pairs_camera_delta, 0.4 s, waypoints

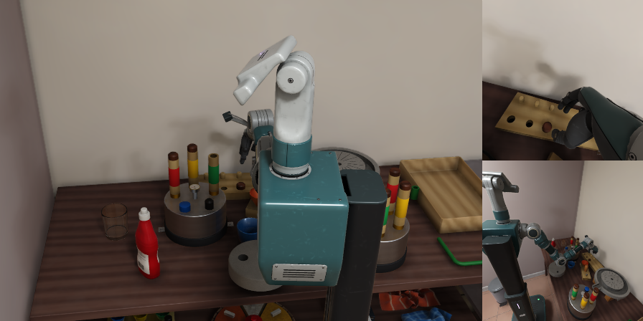R 7 -16 2038, -25 82 51, 11 -50 86, 40, tips 15 19 124, 24 74 126, 6 74 125, -10 40 66, -21 39 59. Base. Camera 2010, 1 -86 -51

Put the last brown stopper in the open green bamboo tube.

position x=+1 y=+76 z=+57 rotation rx=+0.5 ry=+3.7 rz=+2.1 grip=+1 thumb thumb_x=+0 thumb_y=+0 thumb_z=+0 index index_x=-1 index_y=+0 index_z=-1 middle middle_x=+0 middle_y=+0 middle_z=+0 ring ring_x=+0 ring_y=+0 ring_z=+0 little little_x=+0 little_y=+0 little_z=+0 | base forward=+0 left=+0 turn_left=+0.0
